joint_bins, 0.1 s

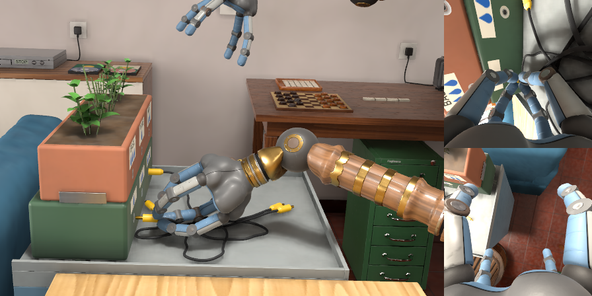R joints 61 76 -79 113 69 -79 164, 746 -268 310, 44 21 -87, -34 -87 -37, 195, tips 0 -110 179, 109 0 179, 0 109 179, -109 0 179. L joints 94 25 -110 112 -12 -51 85, 739 298 52, 86 11 -49, -26 -74 -62, 9, tips 0 15 177, 12 0 176, 0 -13 176, -15 0 177. Torso joints 362. Camera 495 1308 510, 13 -95 -30, -99 -14 3

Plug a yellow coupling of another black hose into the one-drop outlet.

128 128 128 128 128 128 128 255 128 128 128 128 128 128 128 128 128 128 128 128 124 130 130 127 128 127 131 9 128 128 128 128 128 128 128 128 128 128 128 128 127
